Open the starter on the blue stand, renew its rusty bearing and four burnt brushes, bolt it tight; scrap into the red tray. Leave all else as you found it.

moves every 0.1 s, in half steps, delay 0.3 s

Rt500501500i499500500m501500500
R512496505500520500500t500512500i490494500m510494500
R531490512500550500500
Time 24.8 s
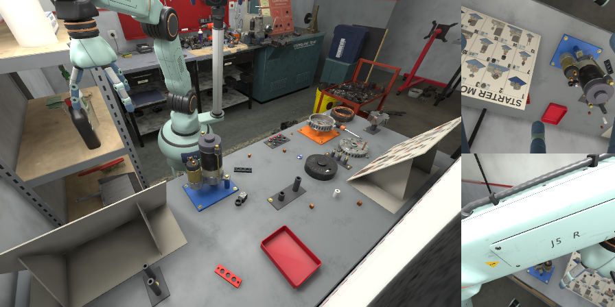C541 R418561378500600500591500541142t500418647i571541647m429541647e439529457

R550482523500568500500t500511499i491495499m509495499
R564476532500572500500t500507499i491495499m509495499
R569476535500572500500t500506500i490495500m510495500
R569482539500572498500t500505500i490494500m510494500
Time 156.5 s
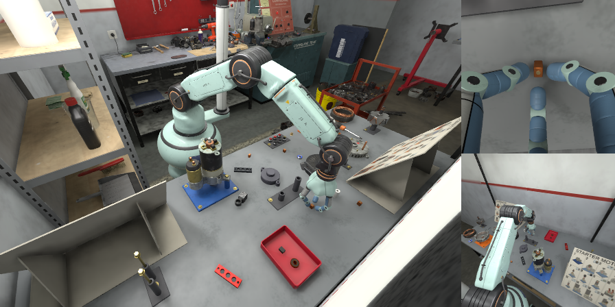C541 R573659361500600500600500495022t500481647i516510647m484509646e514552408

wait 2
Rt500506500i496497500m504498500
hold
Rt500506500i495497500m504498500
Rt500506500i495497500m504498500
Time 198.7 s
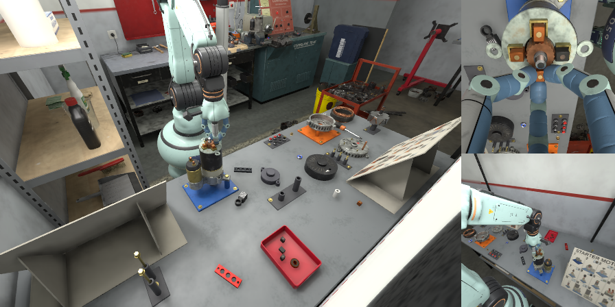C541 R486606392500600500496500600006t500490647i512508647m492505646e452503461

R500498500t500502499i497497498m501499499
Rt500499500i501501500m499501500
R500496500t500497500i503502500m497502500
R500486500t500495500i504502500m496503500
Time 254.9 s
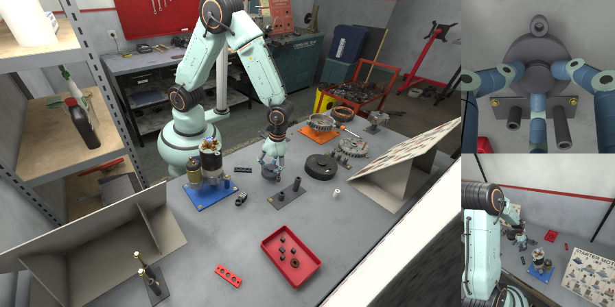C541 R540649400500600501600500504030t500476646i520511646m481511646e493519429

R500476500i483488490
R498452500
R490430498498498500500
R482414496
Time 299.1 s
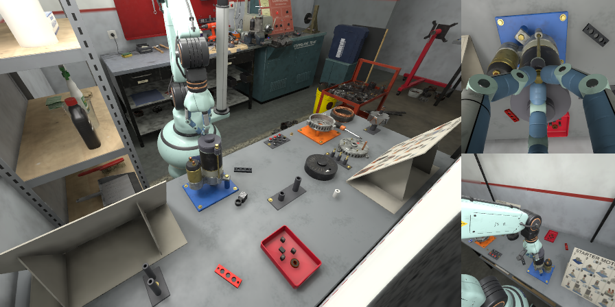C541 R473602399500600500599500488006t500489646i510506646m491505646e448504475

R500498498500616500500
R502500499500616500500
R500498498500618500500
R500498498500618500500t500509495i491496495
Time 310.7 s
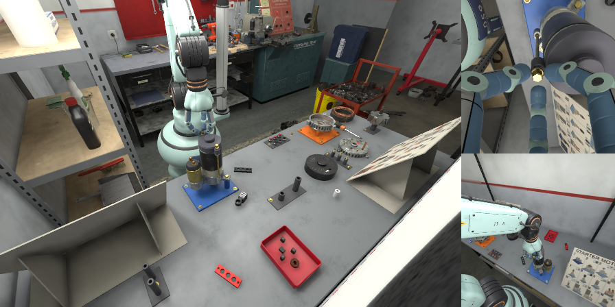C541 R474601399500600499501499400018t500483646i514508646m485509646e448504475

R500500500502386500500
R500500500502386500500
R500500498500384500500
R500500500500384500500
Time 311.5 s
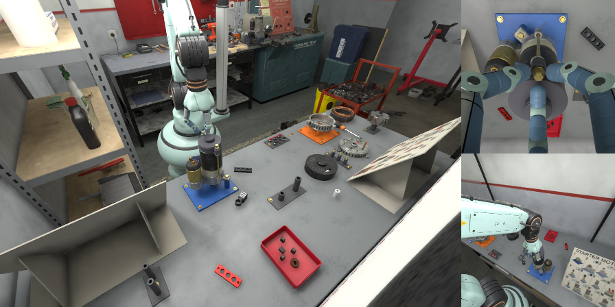C541 R473601399500600500599500517018t500483646i515509646m486508646e448504475

R500502500500456500500
hold
hold
Rt500504500i496497500m504498500
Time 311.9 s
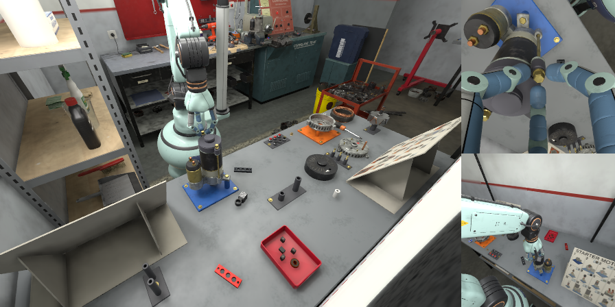C541 R473602399500600500556500583019t500483646i515509646m485509647e448504474

R500500500
Rm504498500
Rt500504501i496497500m505498500
Rt500504501i496498500m504498500
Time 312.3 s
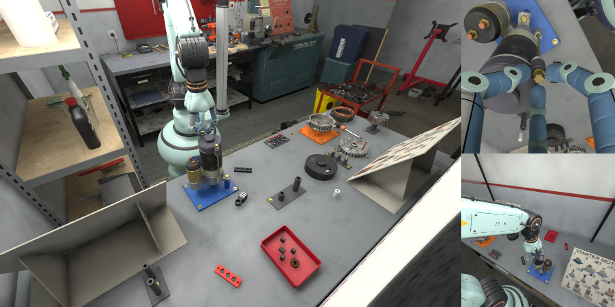C541 R473602399500600500552500585015t500484646i514508647m486508647e448504474

Rt500504500i500500499m502499500
Rt500501499i497499499m502499499
R500502500t500504497i493496496m506496496
Rt500507496i488493494m510494494
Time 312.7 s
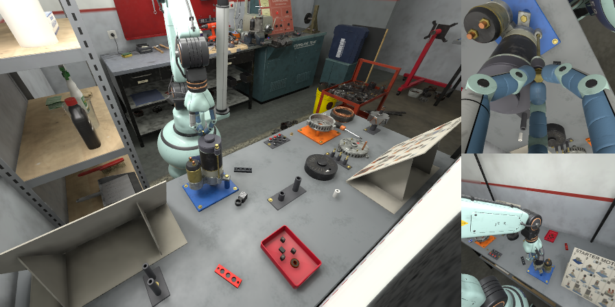C541 R474601399500600500552500585008t500488647i511506648m490506647e448504474

Rt500506497i491495495m509495495
R500500500498508500500m508496496
R500500500498548500500
R500500500500590500500t500506497i491495495
R500500500502612500500t500507497i490495495m509495495
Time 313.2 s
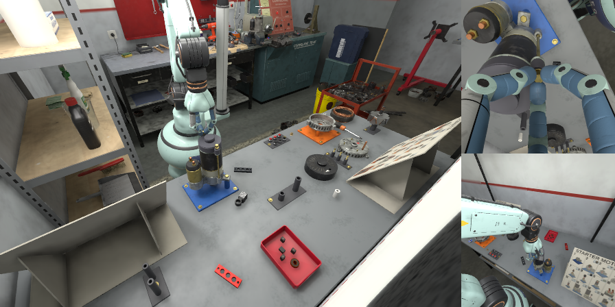C541 R474602399500600500553500585006t500489646i510506647m490505646e448504474

R500500500500614500500i489495494m510494494
R500500500500616500500t500508496i488494494m511494494
R500500500500616500500
R500500500500616500500
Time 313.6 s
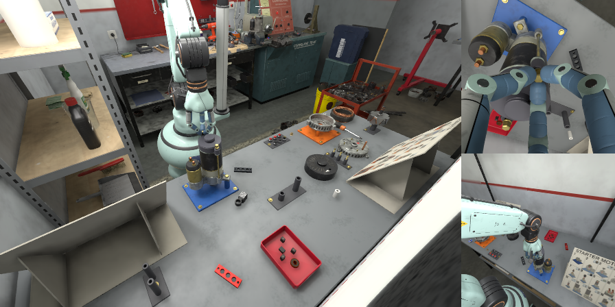C541 R473602399500600500590500543006t500489646i510505647m491505646e448504475

R500500500500614500500
R500500500500616500500
R500500498500616500500
R500500498500614500500
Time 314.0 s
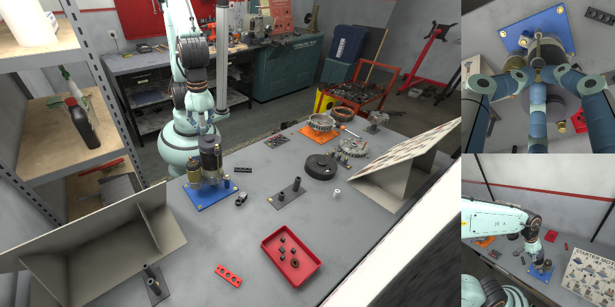C541 R473602399500600500591500459006t500489646i510505647m491505646e448504475

R502500500498616500500
R502500500498616500500
R500500498500616498500
R500500498500614498500
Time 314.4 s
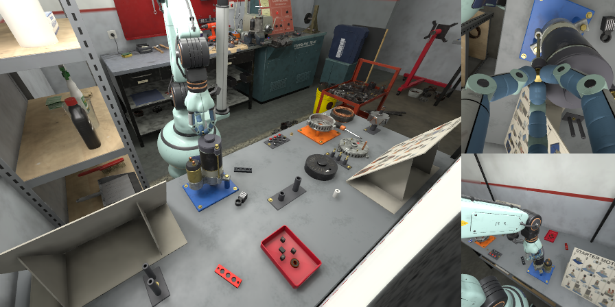C541 R473602399499600500527500404006t500489646i510505647m491505646e448504474

R500502498500614500500
R500500498500616500500
R502500499500616500500
R502500499500616500500
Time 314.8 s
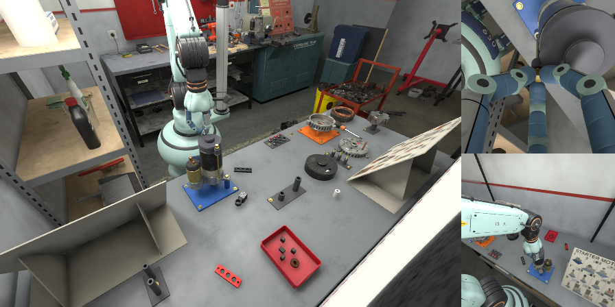C541 R473602399500600500443500418006t500489646i510505647m490505647e448504475

R500500498500614500500
R500500498500616500500
R500500498498616500500
R500500498498616500500
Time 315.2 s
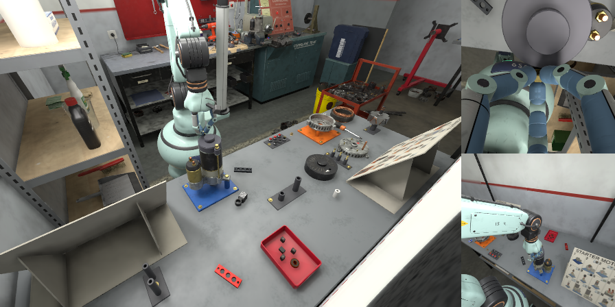C541 R473602399500600500400500490006t500489646i509505647m490505647e448504474

R500500498500606500500
R500500498500564500500
R500500498500522500500
hold
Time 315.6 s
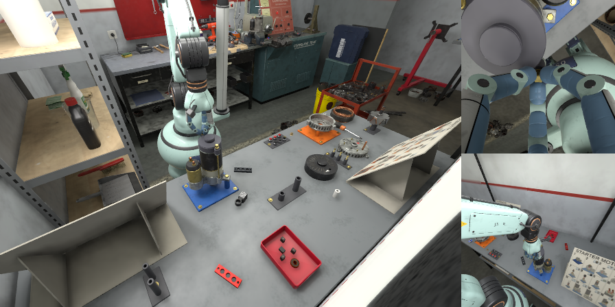C541 R473602399500600500429501571006t500489646i509506647m490505647e448504475

hold
Rt500506497i491495495m509495495
Rt500502499i497498498m503498498
Rt500499500i501501500m499501500
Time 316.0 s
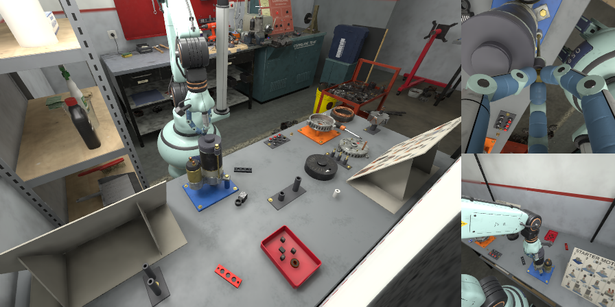C541 R474602399500600500453500588006t500489646i510506647m490506647e448504475

Rt500497500i503501500m497502500
Rt500495500i504502500m496502500
Rt500494500i505502499m495502499
Ri503502500m497502500
hold
R500500502500492500500
R500500500500452500500
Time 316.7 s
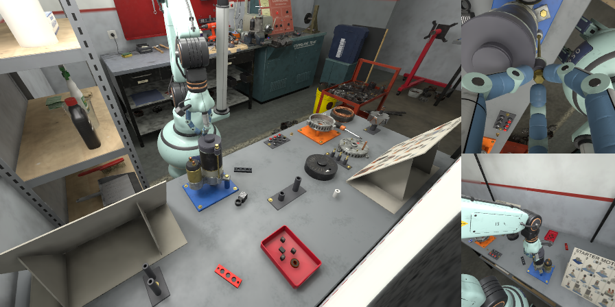C541 R474602399500600500452500588015t500485646i514508647m486508647e448504475

R500498500500410500500
R500498500500390502500
R500498500500384502500
R500498500500384500500
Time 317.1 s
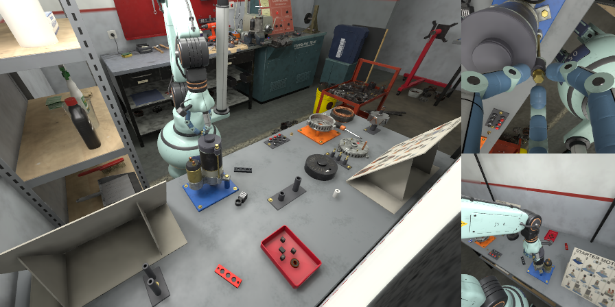C541 R473602399500600500439500579019t500482646i515509647m485509647e448504475

R500498500500386500500
R500498500500384500500
R500500500502384500500
R500500500502384500500
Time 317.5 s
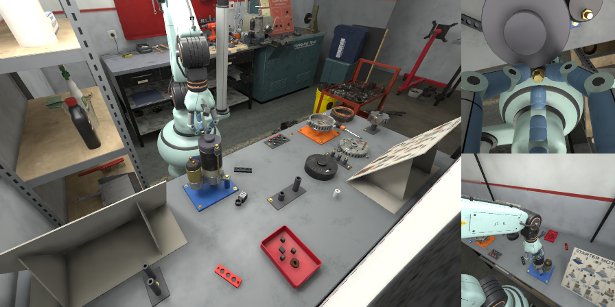C541 R474601399500600500400500507019t500482646i515509647m485509647e448504475

R500500500500386500500
R500500500500384500500
R500500500500384500500i502499500
R500500498500386500500
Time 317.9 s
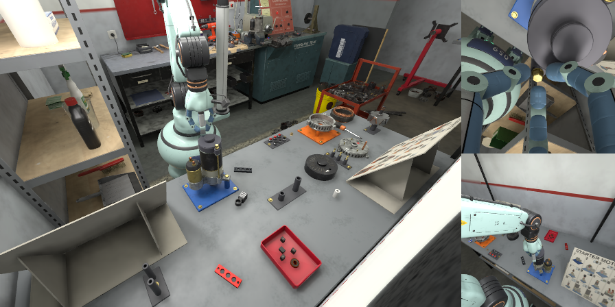C541 R474601399500600500431500428019t500482646i515509647m485509647e448504475

R500500500500384500500
R500500500500386500500
R500500500500386500500
R500500500500386502500
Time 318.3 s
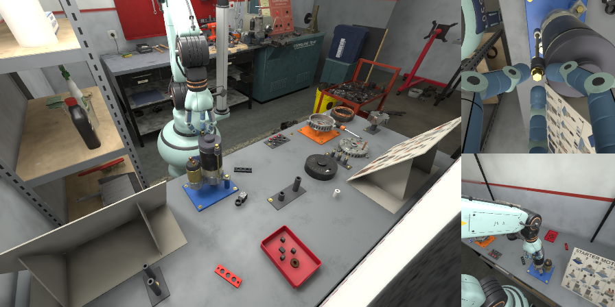C541 R474601399500600500511500401019t500482646i515509647m485509647e448504475

R500500500500384502500
R500500500500384500500
R500500500502386500500
R500502500500384500500
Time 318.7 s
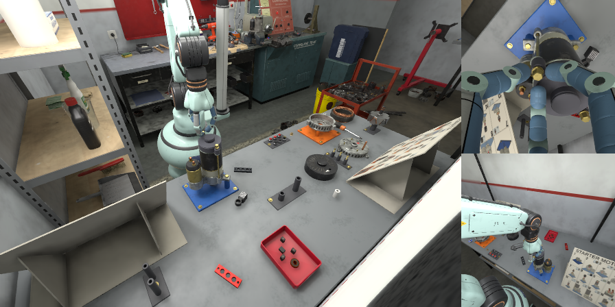C541 R473601399500600499583500444019t500482646i515508647m485509647e448504475

R500504500500384500500
R500504500500386502500
R500504500500394502500
R500502500500432500500
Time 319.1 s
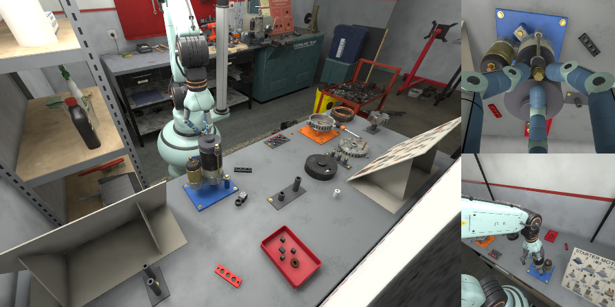C541 R473601399500600500596500528019t500482646i515508647m485508646e448504475

hold
R500502500500496500500
hold
hold
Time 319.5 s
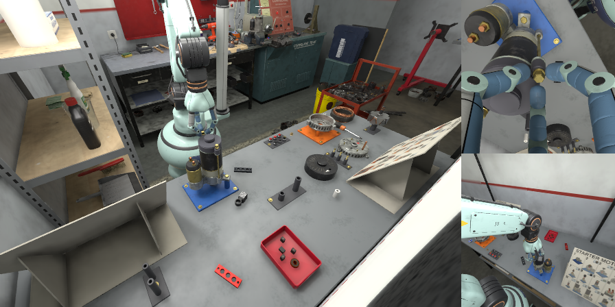C541 R473602399500600500554500584019t500482646i515508647m485508646e448504475

Rt500504500i496498500m504498500
hold
Rt500504500i496498500
R500500500t500504500i495498500m504498500
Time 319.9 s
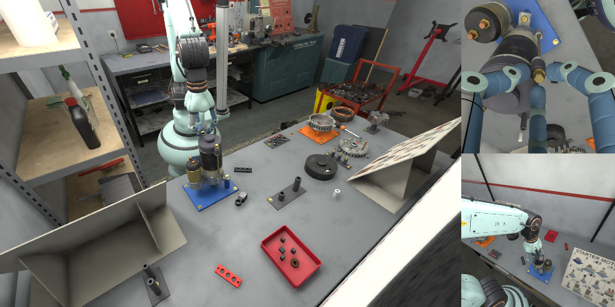C541 R473602399500600500552500585019t500482646i515508647m485508646e448504475

Rt500504500i495498500m504498500
Rt500504500i499500499m504498500
Rt500500499i498499499m501500500
Rt500503498i493496496m505498497
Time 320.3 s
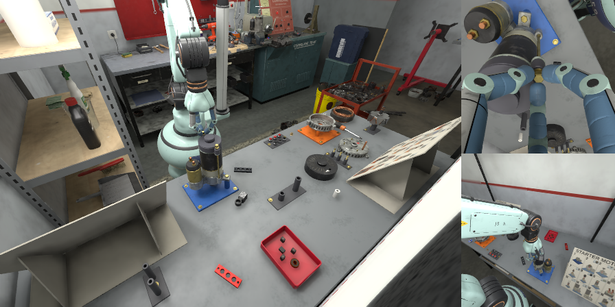C541 R473602399500600500552500585009t500488646i511506647m489506646e448504475

Rt500506496i489493494m509495494
Rt500505498i490494495m508496495
R500500500500508500500i491495495
R500500500500548500500
R500502500500592500500t500505498
R500502500500612500500i490495495m508496496
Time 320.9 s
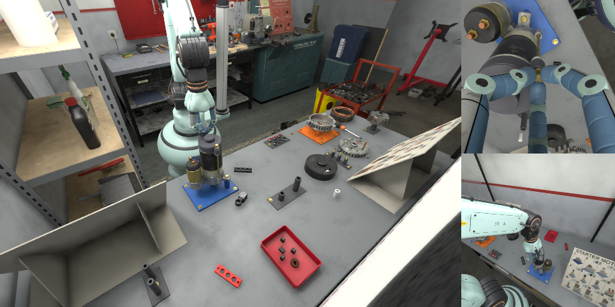C541 R474602399500600500552500585006t500489646i510506647m491505646e448504475

R500500500500616500500t500507497i489495494m509495495
R500500500500614500500i488494493m510494494
R500502500500614500500t500507496
R500502500500614500500
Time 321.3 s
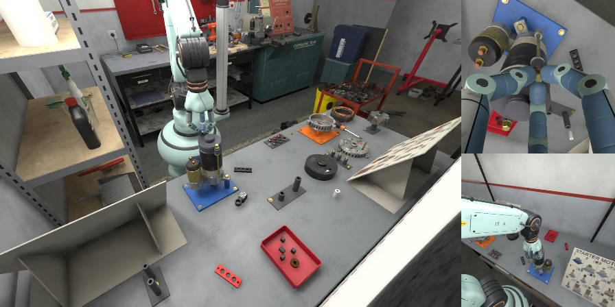C541 R473602399500600500590500543006t500489646i510505647m491505646e448504475

R500500498500616500500
R500500498500616500500
R500502500498616500500
R500502500498616500500
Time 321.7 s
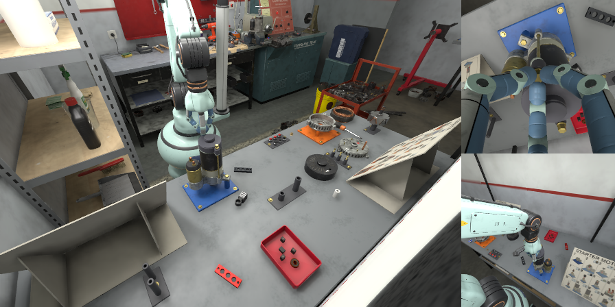C541 R473602399500600500591500459005t500489646i510505646m491505646e448504474

R500500500500616498500
R500500498500616498500
R500502498500616500500i489495495
R502502500500616500500
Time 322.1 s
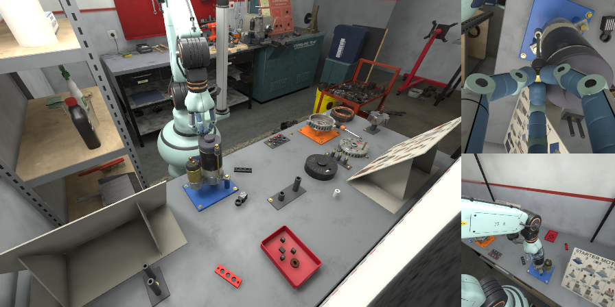C541 R473602399499600500527500404005t500489646i510505646m491504646e448504475

R502502500500616500500
R500502500500614500500
R500502498500616500500
R502502499500616500500
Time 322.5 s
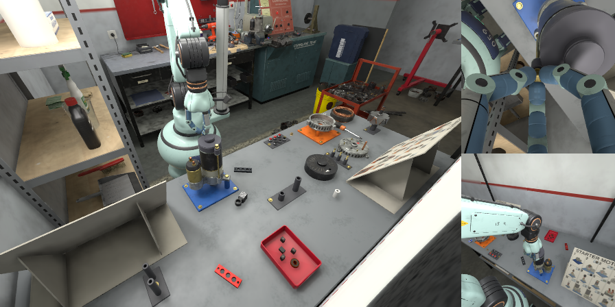C541 R473602399500600500443500418005t500489645i509505646m490504646e448504474

R502502499500616500500
R500502498500616500500
R500502498498616500500
R500502498498616500500
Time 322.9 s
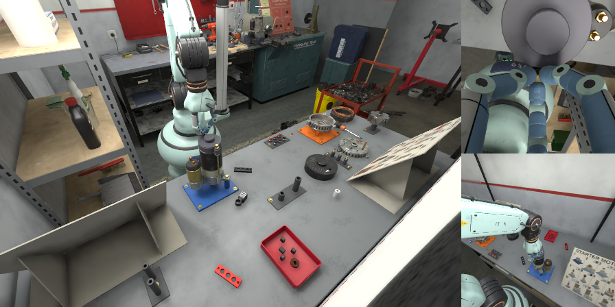C541 R473602399500600500400500490005t500489645i509505647m490504646e448504474

R500502498500608500500
R500502498500566500500
R500502498500522500500
hold
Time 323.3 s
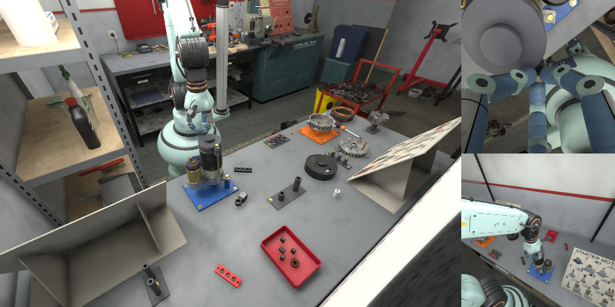C541 R473602399500600499429501570005t500490645i509506647m490505646e448504475

hold
Rt500503499i494497497m506497497
Rt500499500i499500500m501500500
Rt500498500i502501500m498501500
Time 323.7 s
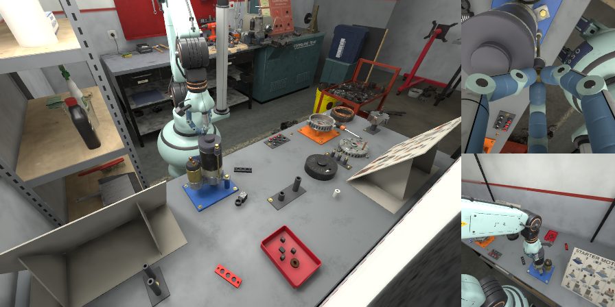C541 R473602399500600500452500588006t500489645i509506647m490505646e448504475

Rt500496500i504502500m497502500
Rt500496500m497502500
Rm498501500
hold
Rt500498501
R500500500500474500500t500498501
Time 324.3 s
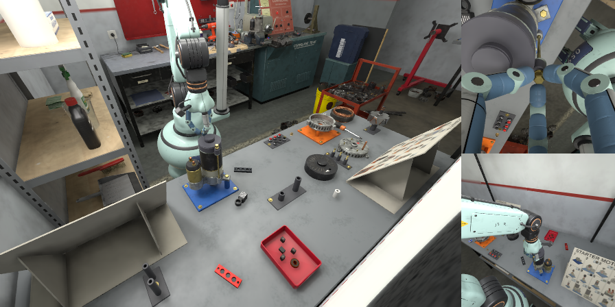C541 R473602399500600500452500588013t500486645i513508647m487507646e448504474

R500498500500428500500t500497501
R500498500500396500500
R500498500500388502500t500500501i502501500m499500500
R500496500500384502500m499501500
R500496500500386500500t500500501
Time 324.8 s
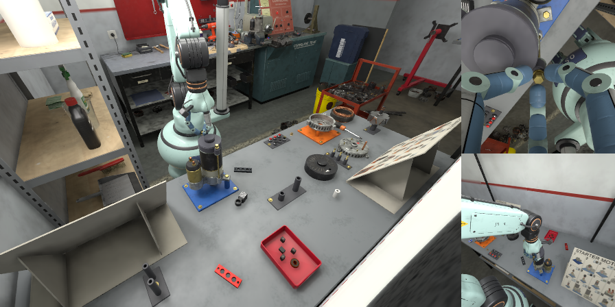C541 R473602399500600500431500573015t500484646i513508647m486507646e448504475

R500498500500384500500t500499500
R500500500500384500500
R500500500502386500500
R500500500502386500500
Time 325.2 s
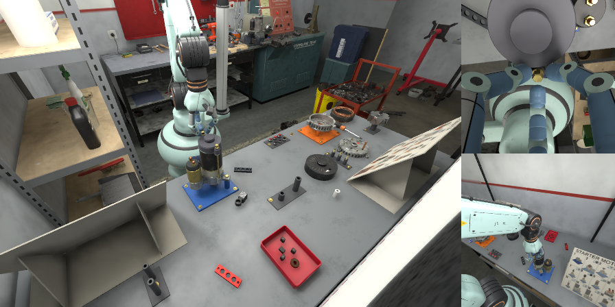C541 R473601399500600500400500495017t500484647i515509647m486508646e448504475

R500500500500386500500
R500500500500384500500i501499500
R502500500500384500500
R502500500500386500500
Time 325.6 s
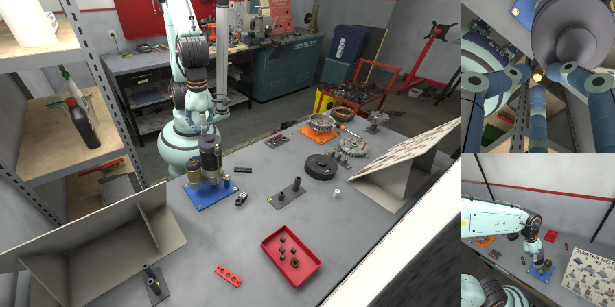C541 R473601399500600500439500420018t500483646i514510647m485508646e448504475

R500500500500384500500
R498500500500386500500
R500500500500386500500
R500500500500384502500
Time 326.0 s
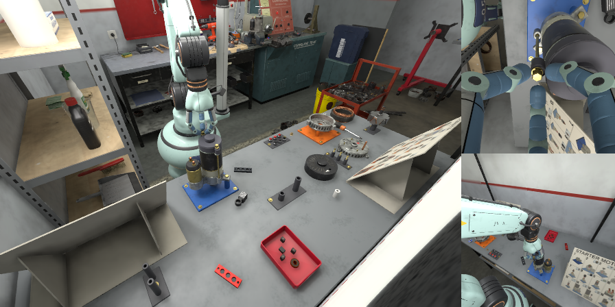C541 R474601399500600500522500403018t500483646i515509647m485508646e448504475

R500500500500384502500
R500500500500386500500
R500502500500386500500
R500504500500386500500
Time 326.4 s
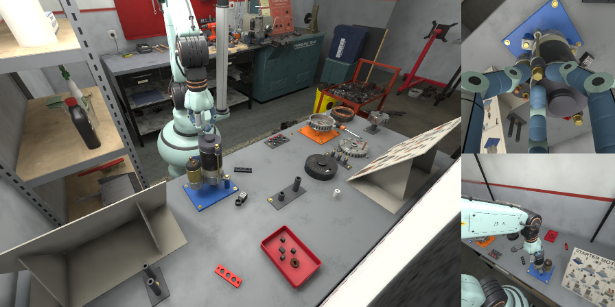C541 R473601399500600500589500454018t500483646i515509647m485508646e448504475

R500504498500386502500m499501501
R500504498500386502500
R500504500500410500500
R500502502500458500500
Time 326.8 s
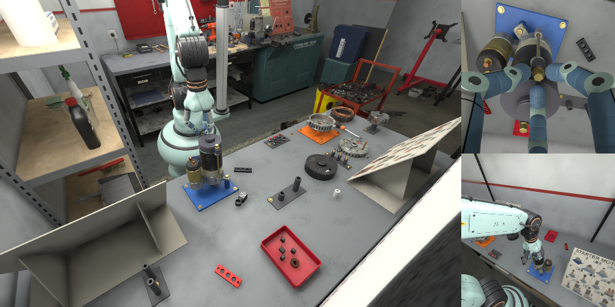C541 R473601399500600500592500539018t500483646i515509647m486508646e448504475

R500502502
Rm499503500
Rm499503501
Rt500505500i495497500m504499500
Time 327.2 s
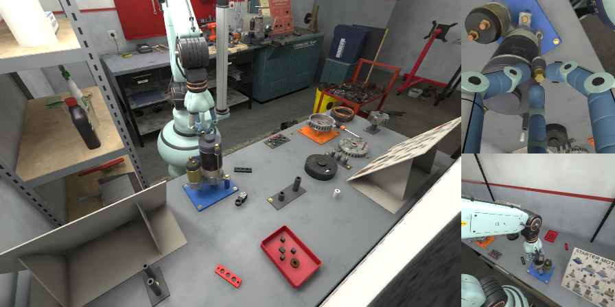C541 R473602399500600499552500585018t500483646i515509647m485507646e448504475

Rm503499501
Rm504499501
Rt500505500i495497499m504499500
Ri499500499m504498500
Rt500503500m504498500
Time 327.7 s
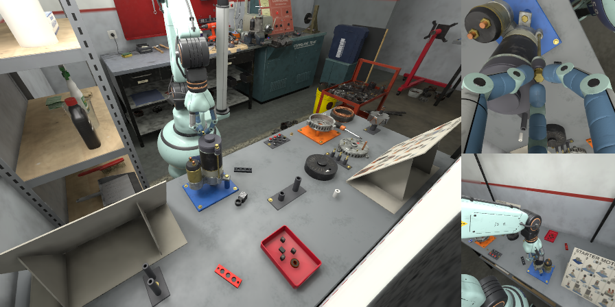C541 R474602399500600499552501585011t500487646i512507647m488506646e448504475

Rt500502499i495497498m503499499
Rt500506497i489494495m507496496
Rt500510494i484491491m512493492
Rt500511494i485491491m513493492
R500502500500524500500
R500502500500568500500
R500502500500600500500
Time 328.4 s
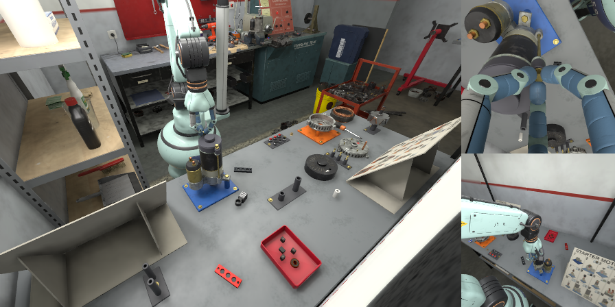C541 R473602399500600499552501585005t500490647i510506647m491505646e448504475

R500502500500612500500
R500504500500612500500
R500504500500612498500
R500502500500612498500
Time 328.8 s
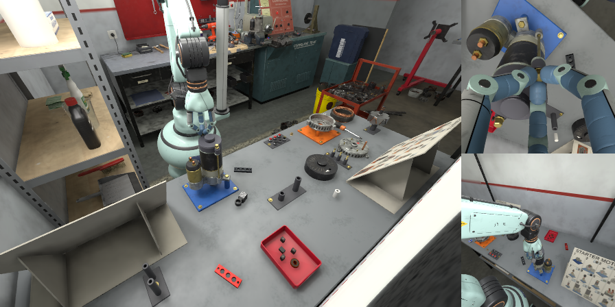C541 R473602399500600499583501555005t500490646i510505647m491505646e448504475

R502502500500612500500
R502504499500612500500
R502504499500610498500
R502502499500612498500
